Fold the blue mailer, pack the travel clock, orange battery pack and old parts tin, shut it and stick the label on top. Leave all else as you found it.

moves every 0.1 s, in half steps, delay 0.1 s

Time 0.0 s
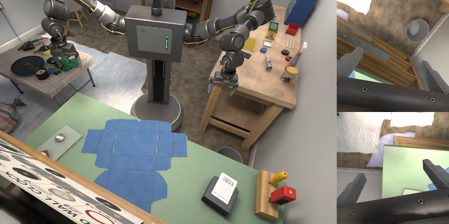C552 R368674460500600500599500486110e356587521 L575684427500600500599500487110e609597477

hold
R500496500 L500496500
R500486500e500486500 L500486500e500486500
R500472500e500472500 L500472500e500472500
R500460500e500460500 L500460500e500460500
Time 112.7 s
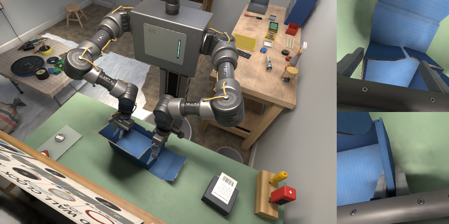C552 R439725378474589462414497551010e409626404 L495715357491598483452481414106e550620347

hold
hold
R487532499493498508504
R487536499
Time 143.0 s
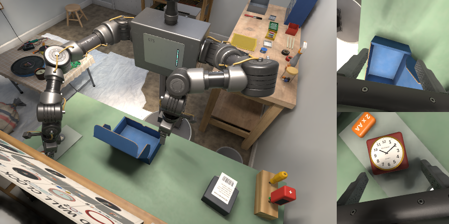C552 R357722350459589479451498587102e382633419 L502675356493600503462500408090e567592356

hold
hold
hold
R473502483500500496500
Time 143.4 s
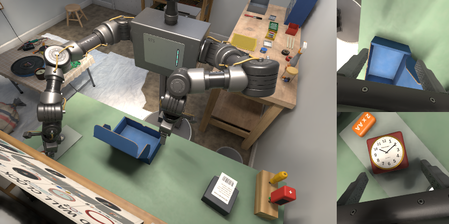C552 R357722350459589479451498587102e382633419 L503675355493600503462500408090e567592356

R452506467502498492500
R459516471502498492500
R481526485
R496522495
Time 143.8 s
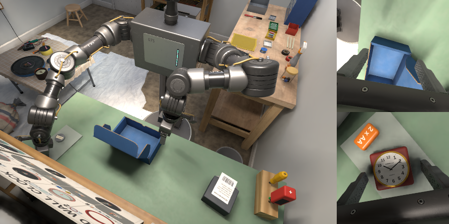C552 R350725345463591480450500587102e387638416 L503676355493600503462500408090e567592356

R500510500
hold
hold
hold
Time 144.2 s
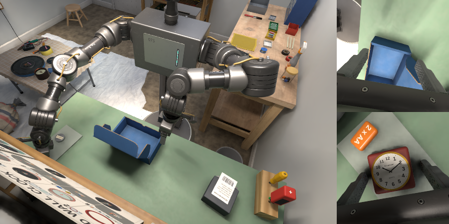C552 R350727345463591479450500587102e388641415 L503675355493600503462500408090e567592356

R500500500500500500466
hold
hold
hold
hold
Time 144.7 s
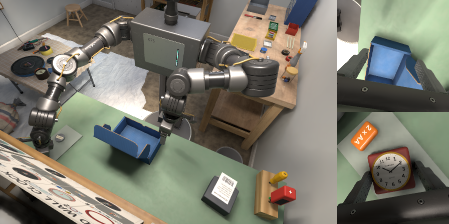C552 R350727345463591479450500587075e388641415 L503675355493600503462500408090e567592356

hold
hold
R500500500500500500493
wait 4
R528484515
R559468535
R584462551
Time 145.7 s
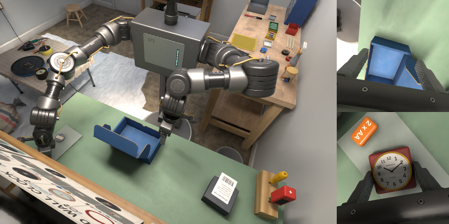C552 R353725347463591479450500587074e386639416 L503676355493600503462500408090e567592356

R600470562500498500500
R611474564500490500500e472462526
R612472562501482498500e480464519
R611470564503476499500e487466516
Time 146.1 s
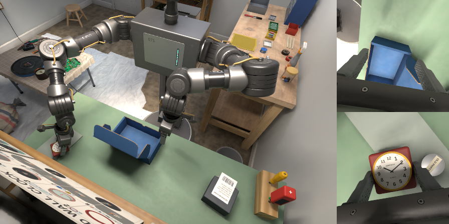C552 R374719359464590477446500584074e377629424 L503675355493600503462500408090e567592356

R613470565501470498500e496468507
R614466563500468500500e507456499
R614468563502468501500e527446485
R615466561502468501500e539448476
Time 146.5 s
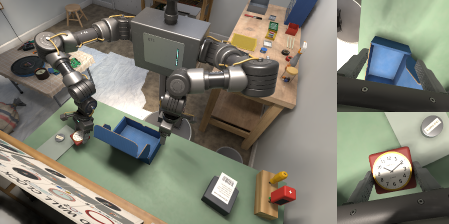C552 R397712371470590469430501571074e376622425 L503675355493600503462500408090e567592356

R617468562503466499500e553440470
R619470554501466498500e565440465 L500500500
R620472543500468500500
R624478520502476501500e600462448
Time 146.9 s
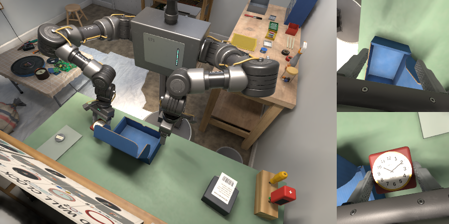C552 R421706383478590463415500553074e386610419 L503676355493600503462500408090e567592356

R623482492502484501500e620460448
R618490465e619472454
R610496446e605492462
R605498437e600506468
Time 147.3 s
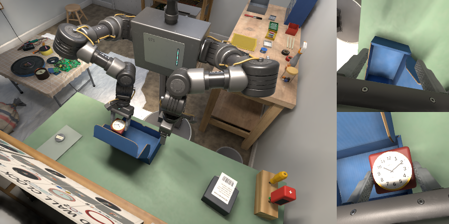C552 R446703379481591462410499544074e409603409 L503676355493600503462500408090e567592356

R602498435e597512474
R603498433e594514479
R596498439e587516484
R562500461e559510492
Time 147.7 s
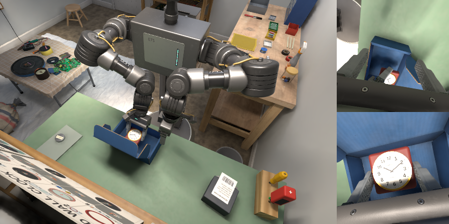C552 R467703365481591463410499545074e430605403 L503675355493600503462500408090e567592356

R524498486498498499500
hold
R495498502
hold
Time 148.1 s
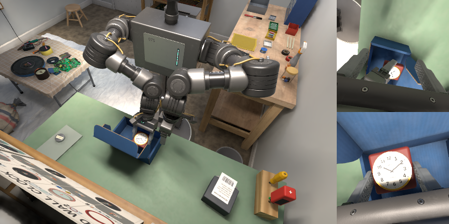C552 R472703362481591462410500544074e437606402 L503675355493600503462500408090e567592356

hold
R502530501
R500560500500502500500
R499576502
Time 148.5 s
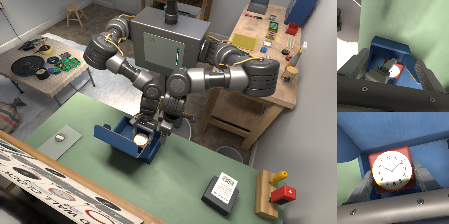C552 R472707362481591462410500544074e437608401 L503675355493600503462500408090e567592356

R497574501
R499570502e494570490
R502562501e493572492
R502544501e500548496
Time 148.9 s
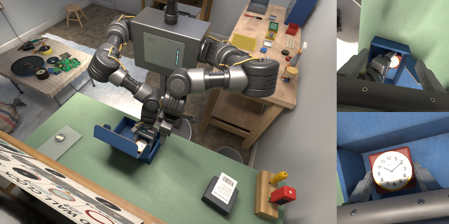C552 R472723362481591462410500544074e438621398 L503675355493600503462500408090e567592356

R499528502
R499514502
hold
hold
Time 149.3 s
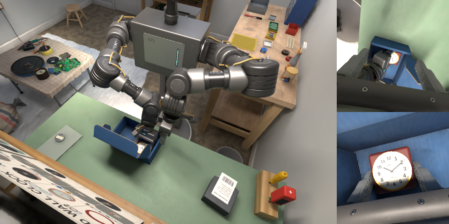C552 R472728362481591462410500544074e438629398 L503675355493600503462500408090e567592356

hold
R500500500500500500516
hold
hold
hold
